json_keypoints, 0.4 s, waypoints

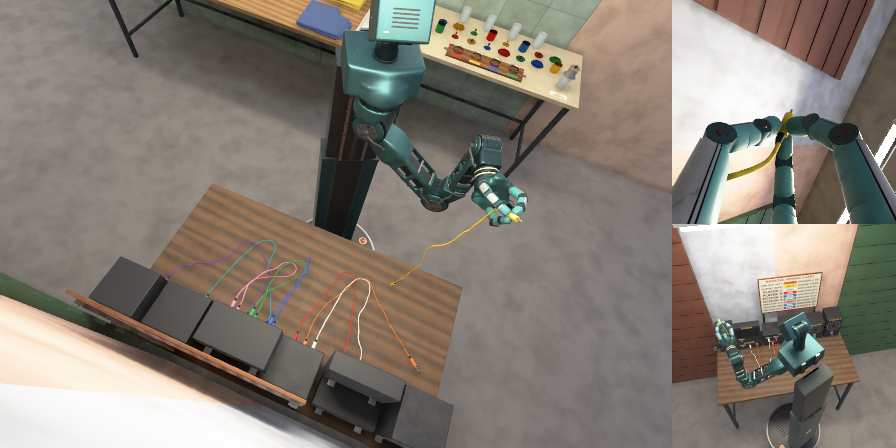R 453 240 752, 85 -15 51, -51 5 86, 6, tips 0 -12 151, 10 6 150, -10 6 151. Base. Camera 807 -231 1374, -46 12 -88, 6 99 11
{"arm": {"points": [351.5, 257.5, 690.6, 460.1, 238.9, 740.2, 446.7, 240.4, 763.0], "thumb": [0.0, -12.3, 151.3], "index": [9.6, 5.6, 150.3], "middle": [-9.7, 5.6, 150.9]}, "base": [0.0, 0.0, 0.000]}

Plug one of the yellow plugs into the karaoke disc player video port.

{"arm": {"points": [348.4, 243.5, 729.5, 441.6, 200.7, 792.4, 428.7, 199.4, 807.6], "thumb": [0.0, 1.1, 143.8], "index": [-6.6, -3.6, 139.9], "middle": [7.5, -4.5, 139.6]}}
